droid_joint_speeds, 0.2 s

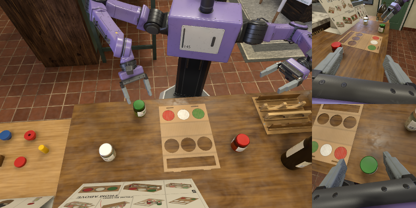R joints 163 69 28 126 92 56 -6, 495 -226 129, 49 37 -79, 60 -80 0, 85. L joints 114 129 82 137 -16 -68 134, 355 300 180, 52 -81 -26, -85 -50 -14, 94. Torso joints 604. Base. Camera 947 -49 793, -54 -12 -83, -20 98 -2

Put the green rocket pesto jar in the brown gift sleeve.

[-0.14, 0.09, 0.14, -0.02, -0.08, 0.10, -0.06, 0.09, 0.00, 0.00, 0.01, 0.01, 0.00, 0.00, 0.01, 0.00, -0.002, 0.000, 0.000, 0.00]
